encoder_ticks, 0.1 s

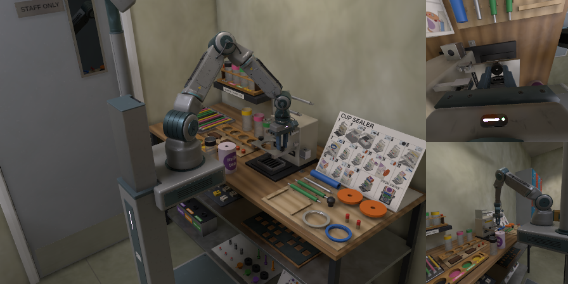R joints -23 47 -42 111 47 42 45, 529 -71 908, -1 1 -100, -100 5 1, 26. Torso joints 589. Base. Camera -618 -1255 1785, 49 75 -46, 82 -57 -7
1785,2581,1574,3311,2587,2522,2562,26,589,0,0,2048

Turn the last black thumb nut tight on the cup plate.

1781,2584,1568,3311,2594,2525,2590,16,589,0,0,2048
